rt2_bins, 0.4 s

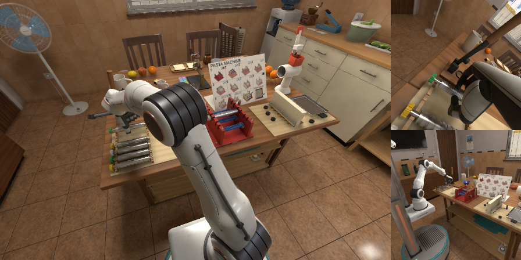R 719 293 49, -2 0 -100, 100 2 -2, 8, tips 24 46 154, 26 87 156, 9 64 90, -14 60 80, -31 59 73. Base. Head -18 46. Camera 19 133 675, 66 -21 -72, -30 -95 0

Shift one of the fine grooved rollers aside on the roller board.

0 129 128 128 128 126 128 255 128 128 128 128 128 128 128 128 128 128 128 128 128 128 128 128 128 128 128 128
